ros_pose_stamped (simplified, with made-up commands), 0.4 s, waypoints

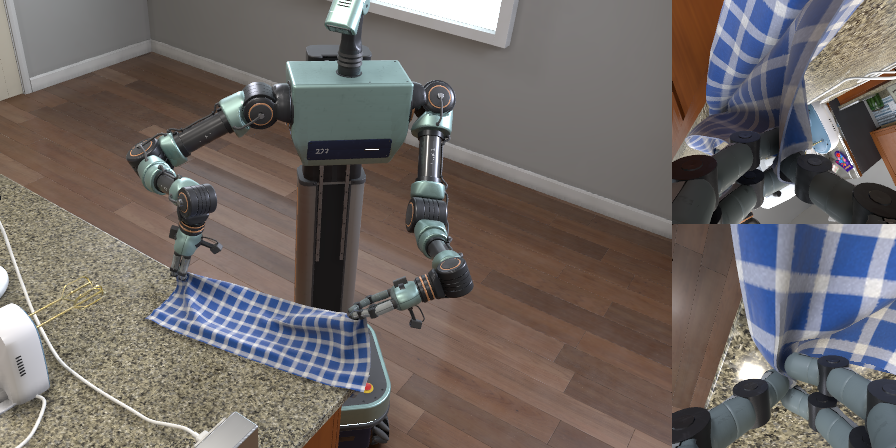R 358 -457 976, -13 -22 -97, 95 -32 -5, 0, tips 0 -6 145, 12 9 145, -12 5 148. L 608 -63 1021, 0 -93 -38, 88 -18 44, 0, tips 0 4 146, 12 -6 148, -12 -2 147. Camera 1742 -362 2061, -81 17 -56, 17 98 6
right_pose: {position: {x: 0.3575, y: -0.4567, z: 0.9762}, orientation: {x: 0.802, y: 0.582, z: -0.119, w: 0.052}}
right_gripper: {position: 0.0000}
right_thumb: {thumb_x: 0.0000, thumb_y: -0.0056, thumb_z: 0.1450}
right_index: {index_x: 0.0115, index_y: 0.0089, index_z: 0.1449}
right_middle: {middle_x: -0.0115, middle_y: 0.0050, middle_z: 0.1477}
left_pose: {position: {x: 0.6082, y: -0.0632, z: 1.0210}, orientation: {x: 0.713, y: 0.426, z: -0.287, w: 0.478}}
left_gripper: {position: 0.0000}
left_thumb: {thumb_x: 0.0000, thumb_y: 0.0044, thumb_z: 0.1457}
left_index: {index_x: 0.0115, index_y: -0.0055, index_z: 0.1482}
left_middle: {middle_x: -0.0115, middle_y: -0.0019, middle_z: 0.1465}

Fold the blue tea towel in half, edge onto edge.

right_pose: {position: {x: 0.3855, y: -0.4723, z: 1.0141}, orientation: {x: 0.806, y: 0.586, z: -0.076, w: 0.026}}
right_gripper: {position: 0.0001}
right_thumb: {thumb_x: 0.0000, thumb_y: 0.0046, thumb_z: 0.1402}
right_index: {index_x: 0.0115, index_y: 0.0056, index_z: 0.1437}
right_middle: {middle_x: -0.0115, middle_y: -0.0073, middle_z: 0.1421}
left_pose: {position: {x: 0.6433, y: -0.0754, z: 1.0617}, orientation: {x: 0.715, y: 0.407, z: -0.246, w: 0.513}}
left_thumb: {thumb_x: 0.0000, thumb_y: -0.0092, thumb_z: 0.1388}
left_index: {index_x: 0.0115, index_y: 0.0079, index_z: 0.1422}
left_middle: {middle_x: -0.0115, middle_y: 0.0072, middle_z: 0.1418}
